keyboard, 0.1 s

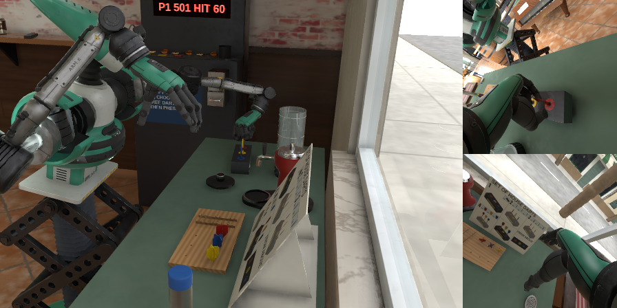R -124 263 857, 0 100 0, 99 0 -16, 96, tips 15 -12 123, 21 106 124, 4 106 125, -13 107 122, -28 104 102. L 65 592 1671, 4 100 -9, 89 1 46, 0, tips 21 -37 105, 19 -54 108, 7 -45 62, -10 -43 56, -22 -42 51. Base. Camera 669, 1 36 93, 100 -2 0

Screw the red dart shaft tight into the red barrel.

-
